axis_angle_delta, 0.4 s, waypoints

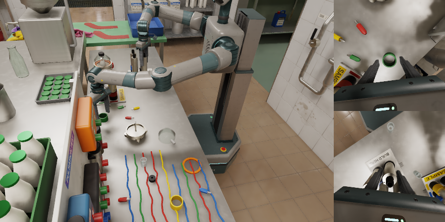R 539 -114 126, 0 0 -100, 49 87 0, 52. L 784 350 37, 0 0 -100, 55 83 1, 76. Base. Camera 531 1359 888, -9 -77 -64, -100 9 4

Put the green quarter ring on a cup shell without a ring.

right position: -0.2 0.0 6.6
left position: 0.0 0.0 -0.1; rotation: 0.14 0.88 0.46 0.1
base: 0.0 0.0 0.0
